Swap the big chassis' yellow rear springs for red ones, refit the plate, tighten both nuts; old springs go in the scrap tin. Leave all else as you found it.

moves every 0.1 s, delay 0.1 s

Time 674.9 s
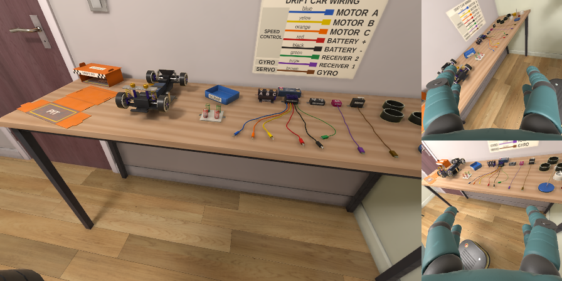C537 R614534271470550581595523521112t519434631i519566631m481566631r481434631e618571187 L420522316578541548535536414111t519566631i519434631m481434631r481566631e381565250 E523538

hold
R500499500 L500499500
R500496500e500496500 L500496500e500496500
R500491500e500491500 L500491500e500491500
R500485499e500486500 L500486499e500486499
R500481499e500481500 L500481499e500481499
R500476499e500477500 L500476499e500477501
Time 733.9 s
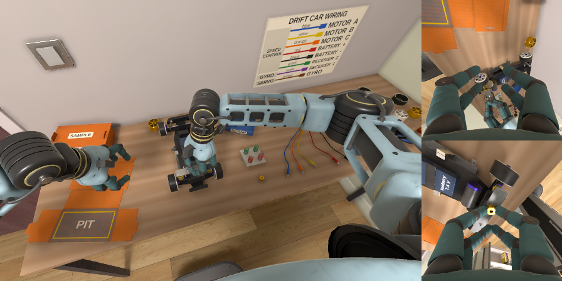C552 R492628325489599487578500437010t519486631i519513630m481506630r481495630e573568317 L441611316515589543498457590036t519526631i519474631m481474631r481526631e382578238 E483553

R510500497500429500500
R510500498500429500500
R510500500500429500500
R510500502500429500500
R509499504500429500500
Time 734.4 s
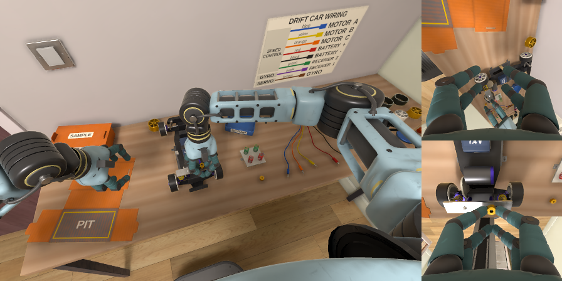C552 R496628324506599484593500536010t519487630i519513630m481506630r481495630e568565319 L441611316515589543498457590036t519526631i519474631m481474631r481526631e382578238 E483553

R508499506500429500500
R506500507500429500500
R504500508500429500500
R502500508500429500500
R500499509500429500500
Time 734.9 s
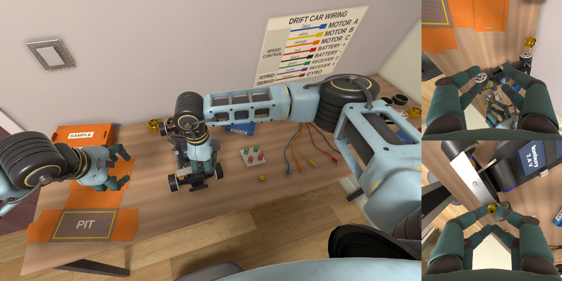C552 R499628328517599498515500599010t519487630i519513630m481506630r481495630e565562321 L441611316515589543498457590036t519526631i519474631m481474631r481526631e382578238 E483553

R498500508500429500500
R497499508500429500500
R496500506500433499500
R495500505500439499500
R495500503500451500500
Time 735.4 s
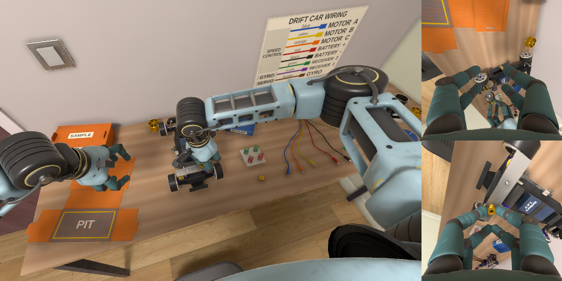C552 R498628332511598513423500564010t519487630i519513630m481506630r481495630e566558321 L441611316515589543498457590036t519526631i519474631m481474631r481526631e382578238 E483553

R497500501500465500500t500506498i501488496m500490495r500510495
R500499500500488500500t500502499i500496498m500497498r500503498
R502499499500510500500t500499500i500501500m500501500r500499500
R505498497500534500500t500497500i500503500m500503500r500497500
R507497495500552500500t500495500i500505500m500505500r500495500
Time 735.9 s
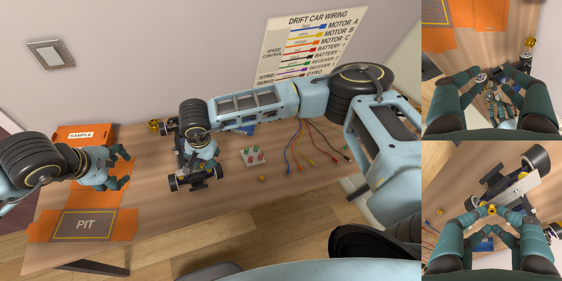C552 R496628333507598516408500540014t519485630i519515631m481507630r481493631e567556321 L441611316515589543498457590036t519526631i519474631m481474631r481526631e382578238 E483553

R507497493500565500500t500493500i500507500m500511500r500489500
R506498492500572500500t500497500i500504500
R504499489500574500500i500501500r500492500
R503499489500575500500i500499500
R501500489500575500500t500501501m500502501e499507499
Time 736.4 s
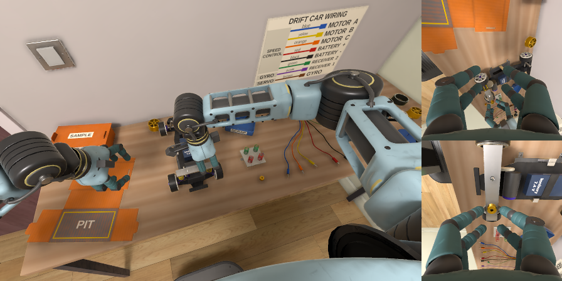C552 R499627329517599503482500598024t519480630i519521631m481518630r481482631e565560321 L441611316515589543498457590036t519526631i519474631m481474631r481526631e382578238 E483553

R499500490500575499500
R497500491500575499500
R495500491500575499500
R493499493501576500500
R492500494501576500500
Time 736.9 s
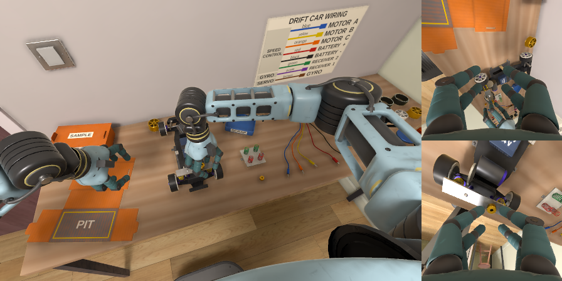C552 R497627325511598486580500560023t519481631i519520631m481519631r481481631e566563320 L441611316515589543498457590036t519526631i519474631m481474631r481526631e382578238 E483553

R491499497500576500500
R491500499500575500500
R491500502500575500500
R492500503500575500500
R493499505500575500500
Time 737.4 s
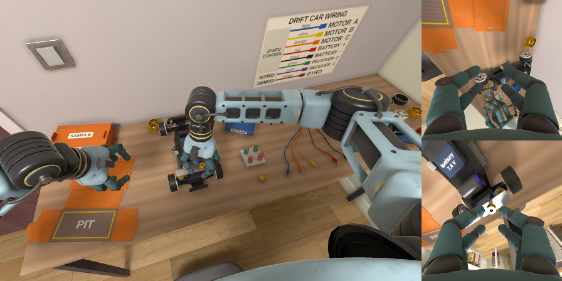C552 R493627325492599485589500455023t519481631i519520631m481519631r481480631e571567318 L441611316515589543498457590036t519526631i519474631m481474631r481526631e382578238 E483553

R494499506500575500500
R496499508500576500500
R498500508500576500500
R500500509500576501500
R502500509500575500500t499506500i500496501m500494500r500504501e498504499
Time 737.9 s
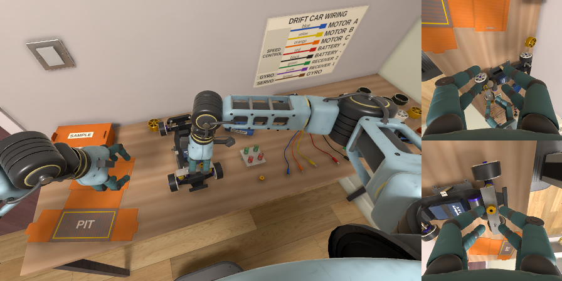C552 R490627328483599500499500400023t519481631i519520631m481519631r481480631e575569316 L441611316515589543498457590036t519526631i519474631m481474631r481526631e382578238 E483553

R505501508500575500500
R506501507500574500500t500506499i500495500m500494499r500504500
R507502505500569500500t500501500i500494500m500494500r500505500
R507502503501560500500i500494500m500495500r500506500
R505501501501540500500i500499500m500495500
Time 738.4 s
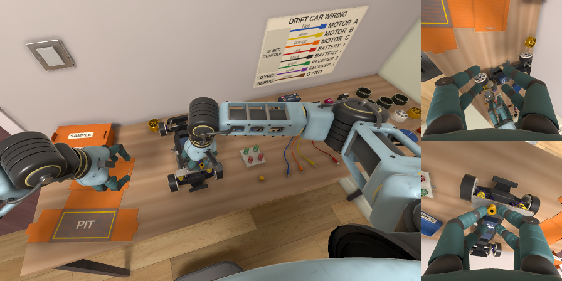C552 R493628332492599515412500453013t518486632i519515632m481512631r481486631e574572316 L441612316515589543498457590036t519526631i519474631m481474631r481526631e382578238 E483553

Rm500495500r500505500
R502501500500507500500m500495500r500506500
Rm500496500
Rt500503499i500496499m500498499r500502499
R500500499500496500500t500507497i500489496m500492496r500507496
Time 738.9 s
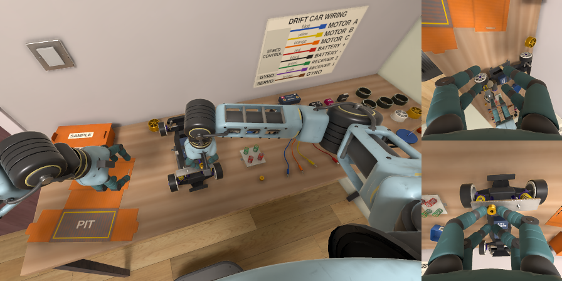C552 R494628333496598517402500478013t518485632i519515632m481506632r481492632e572574315 L441611316515589543498457590036t519526631i519474631m481474631r481526631e382578238 E483553

R498500498500481500500t500510496i500484494m500487493r500513493
R496500497500463500500t500511496i500484493m500486493r500514493
R495500495500444500500t500510496m500487493r500512493
R494500493500433500500m500488494r500512494
R495500491500427501500i500485494e507488502
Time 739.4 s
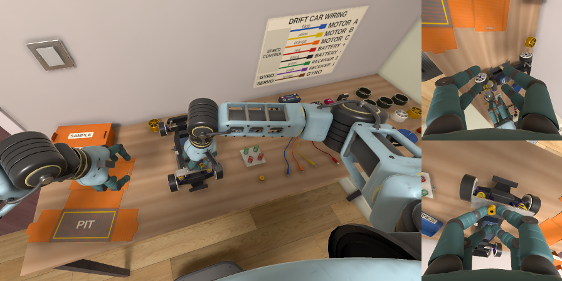C552 R492628332490599513422500438010t518487631i519513631m481505630r481494630e573573315 L441611316515589543498457590036t519526631i519474631m481474631r481526631e382578238 E483553

R497499490500425501500
R499499489500425501500
R500499489500425500500t500509497
R503500489500425500500
R505500490500424500500i500486494
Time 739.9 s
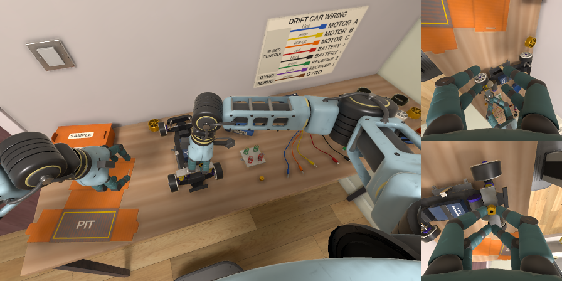C552 R490628328483599496520500402010t518487631i519513631m481505630r481494630e575569316 L441612316515589543498457590036t519526631i519474631m481474631r481526631e382578238 E483553

R507500491500424501500
R508500492500424501500
R510500495500425501500
R510500496500425500500
R511500499500424500500
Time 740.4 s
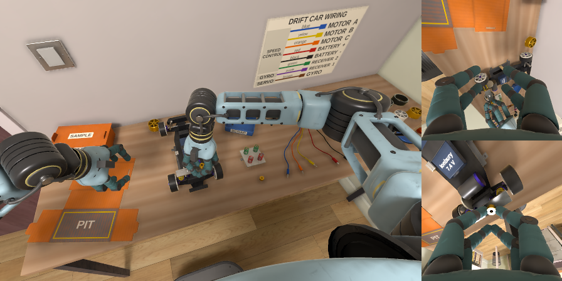C552 R494628324495598483597500474010t518486631i519513631m481505630r481494630e571567318 L441612316515589543498457590036t519526631i519474631m481474631r481526631e382578238 E483553

R510499501500424500500
R510500503500424500500
R509500505500425500500
R507500507500425500500
R505500508500425500500
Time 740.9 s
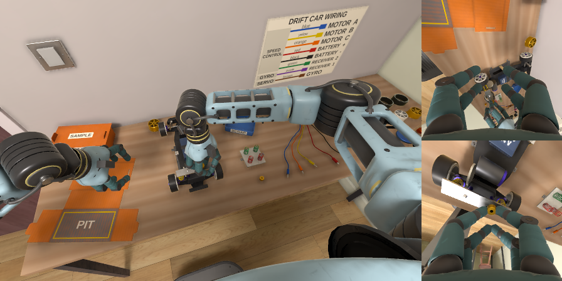C552 R498628326514599490557500582010t518487631i519513631m481505630r481494630e566563320 L441612316515589543498457590036t519526631i519474631m481474631r481526631e382578238 E483553

R504500509500424500500
R502500509500424500500
R499500509500424500500
R497500508500425500500
R495500507500427500500
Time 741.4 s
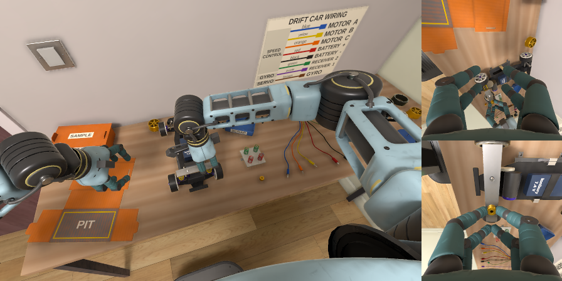C552 R499628330516599507461500592010t518487631i519513631m481505630r481494630e565560321 L441612316515589543498457590036t519526631i519474631m481474631r481526631e382578238 E483553

R494500505500432500500
R495500503500445500500
R496500501500462500500t500506498i500489496m500491496r500509496
R499499500500486500500t500502499i500496499m500497499r500503499
R502499499500509500500t500499500i500501500m500501500r500499500e497496501
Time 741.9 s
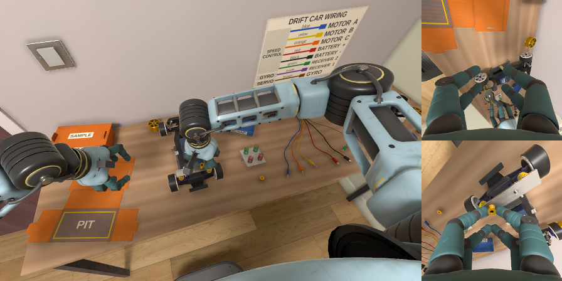C552 R496628333506599516406500533011t518487631i519514631m481505630r481493630e568557321 L441612316515589543498457590036t519526631i519474631m481474631r481526631e382578238 E483553

R505498497500534500500t500497500i500503500m500503500r500497500
R507497495500552500500t500495500i500505500m500505500r500495500
R507497493500565500500t500492500i500507499m500512500r500490500
R507498491500571500500t500497500i500504499m500511500r500491500
R505499490500574499500i500501500r500493500
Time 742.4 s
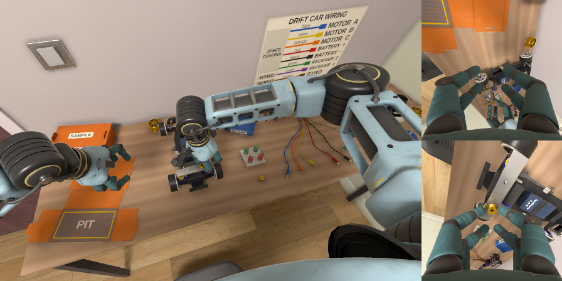C552 R498627331514599510441500581024t518480631i519520631m481513631r481486631e566557321 L441611316515589543498457590036t519526631i519474631m481474631r481526631e382578238 E483553

R503500489500575499500i500499500m500504500
R500500489500576499500
R498500489500576500500
R497499491500576500500
R495499492501575500500
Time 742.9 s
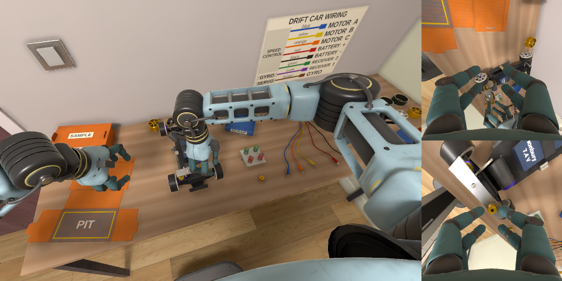C552 R498627326515598492546500589023t518480631i519520631m481519631r481481631e565561321 L441611316515589543498457590036t519526631i519474631m481474631r481526631e382578238 E483553

R494499493500575500500
R492500494500575500500
R491500497500575500500
R490500499500575500500
R491500502500575500500
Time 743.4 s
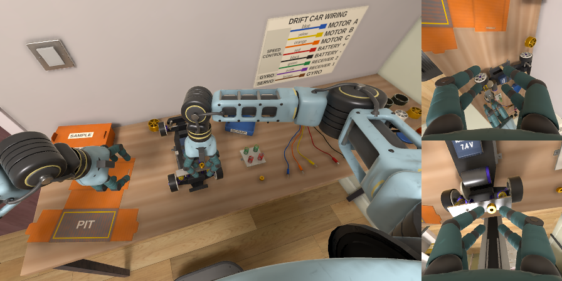C552 R495627324499599483600500498023t518481631i519520631m481519631r481481631e569565319 L441611316515589543498457590036t519526631i519474631m481474631r481526631e382578238 E483553

R492500503500576500500
R493500505500576500500
R494499506500575500500e509502497
R496499508500575500500
R498499508499575500500
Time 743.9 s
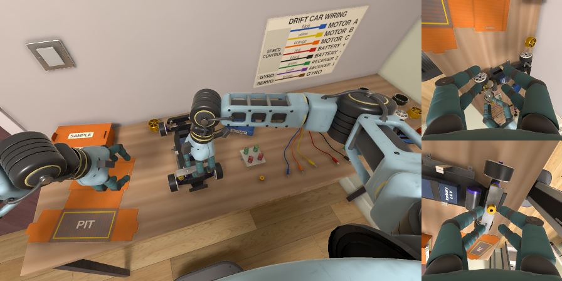C552 R491627327484599493542500409023t518481631i519520631m481519631r481481631e574568317 L441611316515589543498457590036t519526631i519474631m481474631r481526631e382578238 E483553

R501500509500576500500
R503500509500576500500t500505500i500495500m500495500r500504500
R505500508500576500500
R506501507500574501500t500505500i500495500r500504500
R507502505500569500500t500505500i500495500m500495500r500504500
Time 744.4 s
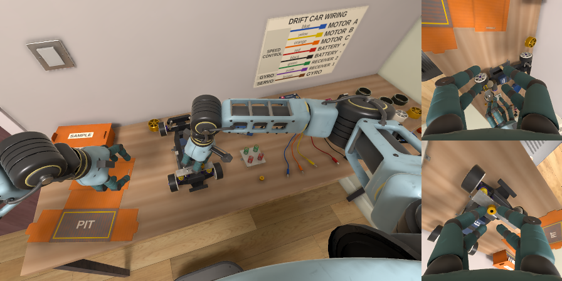C552 R492627331488599512429500429014t518485631i519516631m481515631r481484631e574571316 L441612316515589543498457590036t519526631i519474631m481474631r481526631e382578238 E483553

R507502504501560500500t501500500i500495500m500495500r500504500e491507500
R505502502501540500500i500500499m500495500r500504500
Ri500500499m500495500r500504500
R502501500500506500500m500495500r500504500
R501500499m500495500r500504500
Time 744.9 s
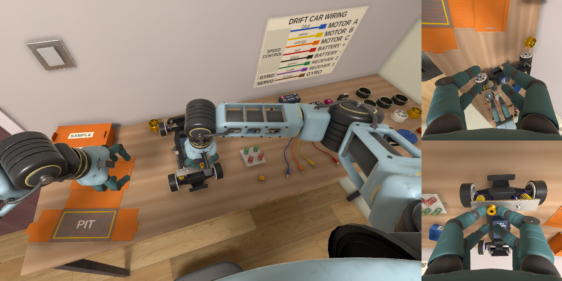C552 R494628333496598517403500477014t519485631i519515631m481509631r481489631e572573316 L441611316515589543498457590036t519526631i519474631m481474631r481526631e382578238 E483553

Ri500501500r500504500
R500500499500497500500r500504500
R498500498500482500500t499501500i500499500r500501500
R496499497500463500500t499505498i500494498m500493497r500506497
R494499495500444500500t500508497i500489496m500488494r500510495
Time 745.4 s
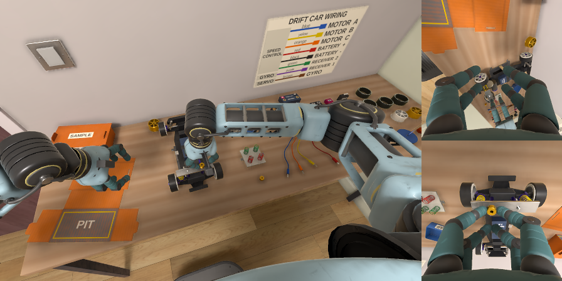C552 R493628332494599516406500467014t519485631i519515631m481506631r481492631e572573316 L441611316515589543498457590036t519526631i519474631m481474631r481526631e382578238 E483553

R494499494500433501500t500509497i500487495m500486493r500513494
R494499492500427501500t500508497r500512494
R496499490500425501500
R498499489500425500500
R500499489500425500500
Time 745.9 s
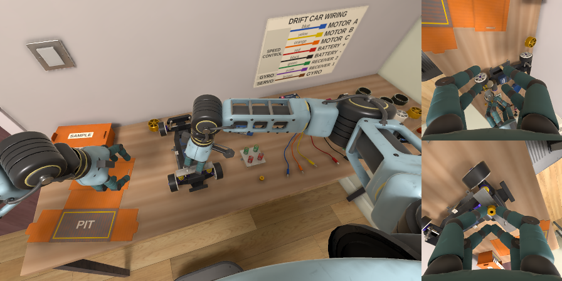C552 R490628329483598504476500403011t519487631i519513630m481504631r481493631e575570316 L441611316515589543498457590036t519526631i519474631m481474631r481526631e382578238 E483553

R503499489500424500500e495491504
R505499489500424501500
R507499491500424501500
R508499492500425501500
R509499494500425500500
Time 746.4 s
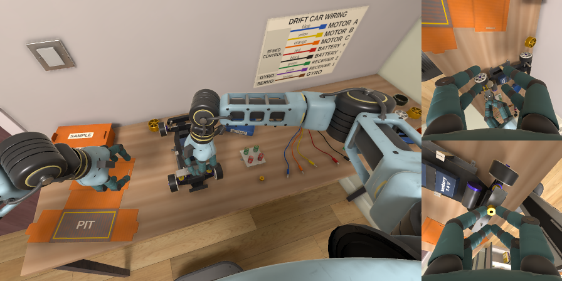C552 R492628325490598485583500445011t519486631i519513630m481504631r481493631e573567318 L441612316515589543498457590036t519526631i519474631m481474631r481526631e382578238 E483553

R510499496500424500500
R511499499500424500500
R510499501500424500500
R510499503500425500500
R509499504500425500500
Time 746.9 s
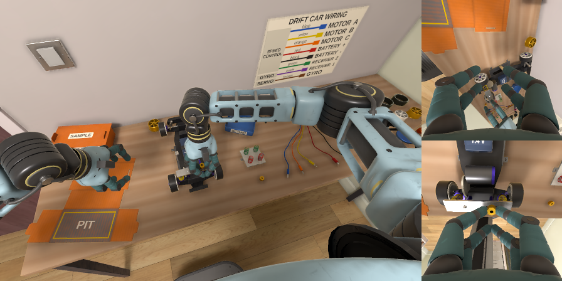C552 R496628324507598484591500541011t519487630i519513630m481504631r481493631e568565319 L441612316515589543498457590036t519526631i519474631m481474631r481526631e382578238 E483553

R507499506500425500500
R505499508500424500500
R503499508500424500500
R502499509500424500500
R499500509500425500500
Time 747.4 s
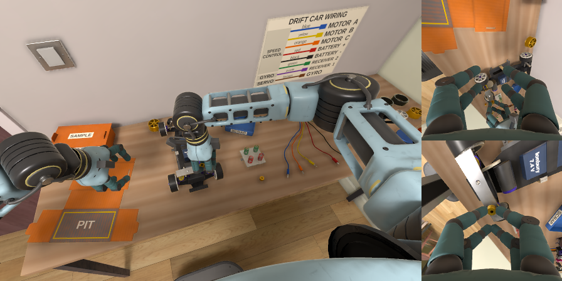C552 R499628328517598499504500600011t519487630i519514630m481504631r481493631e565561321 L441612316515589543498457590036t519526631i519474631m481474631r481526631e382578238 E483553

R497499508500425500500
R496499507500427500500
R495498506500432501500
R495498504500445500500
R496497502500460500500
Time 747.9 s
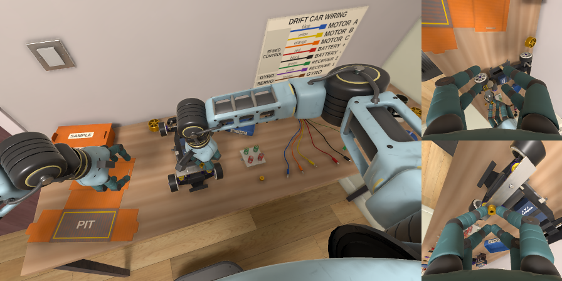C552 R497628332509598515415500552011t519487630i519514630m481504631r481493631e566557321 L441612316516589543498457590036t519526631i519474631m481474631r481526631e382578238 E483553

R498497500500477500500
hold
hold
hold
hold
R502498499500509500500t500504499i500493498m500494497r500506497
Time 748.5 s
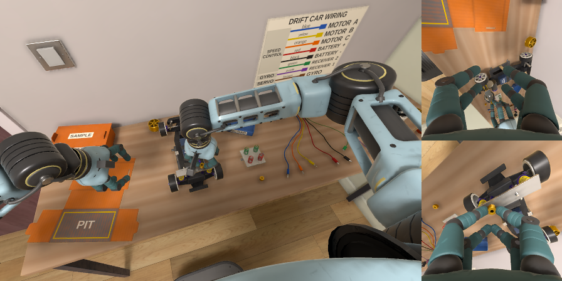C552 R496628332505598517404500527011t519487630i519514631m481504631r481493631e568556321 L441612316515589543498457590036t519526631i519474631m481474631r481526631e382578238 E483553

R503498498500520500500t500499500i500499500m500501500r500501500
R505497497500538500500t500498500i500502500m500502500r500498500e494501501
R507497495500553500500t500496500i500504500m500504500r500496500e492502501
R507497493500565500500t500494500i500507500m500511500r500489500
R507499492500571500500i500505500m500512500
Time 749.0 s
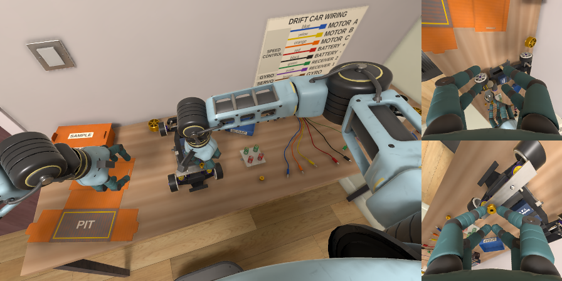C552 R497627332510598514420500559016t519484631i519516631m481507631r481491631e566556321 L441612316515589543498457590036t519526631i519474631m481474631r481526631e382578238 E483553

R505499490500574500500t500499500i500501500
R504500489500575500500m500505500
R501500489500575500500t500501500i500499500r500498500
R499500489500575500500
R497500490500575500500
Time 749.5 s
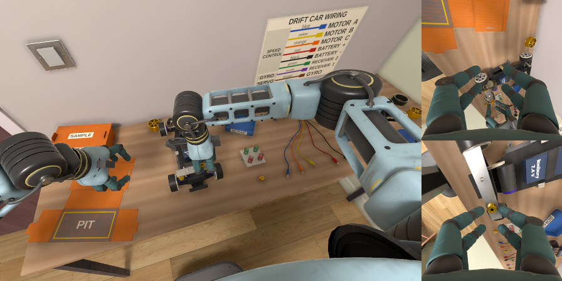C552 R499627328517599498514500599023t519481631i519519631m481519631r481481631e565560321 L441612316515589543498457590036t519526631i519474631m481474631r481526631e382578238 E483553

R495500491500575500500
R493499493500575500500
R492500495500575500500
R491499497500576500500e511505497
R491500499500576500500e512503497
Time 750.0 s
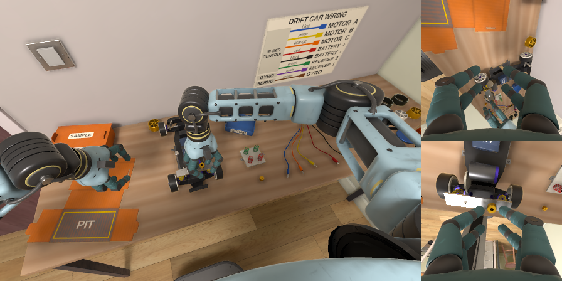C552 R496627324505598484595500532023t519481631i519520631m481519631r481480631e568565319 L441612316515589543498457590036t519526631i519474631m481474631r481526631e382578238 E483553

R491500501500576500500
R491500503500575500500
R493500505500575500500
R494499507500575500500
R496499508500575500500
